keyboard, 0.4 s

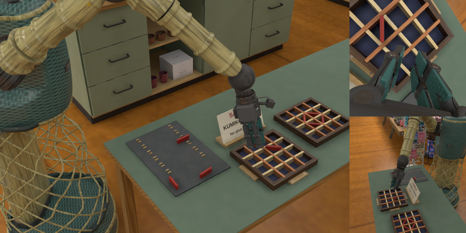R 246 895 1065, 24 94 -24, -41 -13 -90, 23. Base. Camera 982, -2 59 81, 100 3 0

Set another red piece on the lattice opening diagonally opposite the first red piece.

> a81 r7 s36 k2 e9 l6
